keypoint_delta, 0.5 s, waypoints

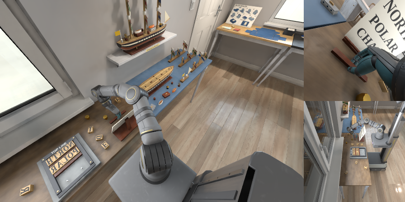R -240 685 444, 0 100 0, 77 0 -64, 11, tips 12 28 104, 17 51 105, 3 52 104. Base. Head -48 50. Camera 697, 0 76 65, 100 0 0

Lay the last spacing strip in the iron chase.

R496450492508500492491500506t502516494i500488496m500496498 B500500500 E500500
